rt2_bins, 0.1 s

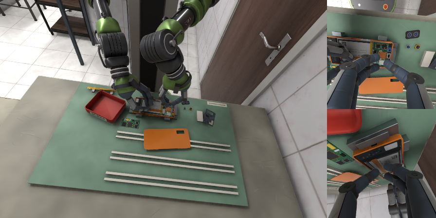R 444 37 892, 8 63 -77, -96 26 11, 8, tips 0 -13 145, 12 12 147, -12 12 147. L 435 124 917, 0 -2 -100, 3 100 -2, 7, tips 0 13 145, 12 -12 146, -12 -11 147. Base. Camera 797 59 1388, -57 7 -82, -6 99 13

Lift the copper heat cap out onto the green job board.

0 128 128 128 128 128 128 230 128 128 128 128 128 128 128 128 128 128 128 123 128 128 128 240 128 128 128 128 128 128 128 128 128 128 128 128
